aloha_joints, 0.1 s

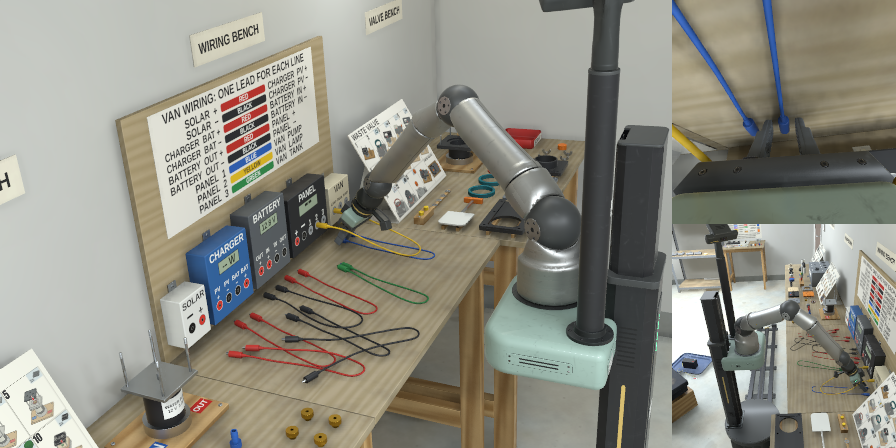R joints 38 55 16 86 5 7 -29, 688 -294 16, 57 -9 -82, 15 99 0, 31. Torso joints 488. Base. Camera -273 1567 951, 43 -81 -39, -90 -44 -8
[0.671, 0.964, 0.281, 1.506, 0.083, 0.120, -0.508, 0.28, 0.488, 0.000, 0.000, 0.000]

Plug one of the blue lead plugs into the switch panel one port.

[0.671, 0.964, 0.281, 1.506, 0.083, 0.120, -0.508, 0.00, 0.488, 0.000, 0.000, 0.000]
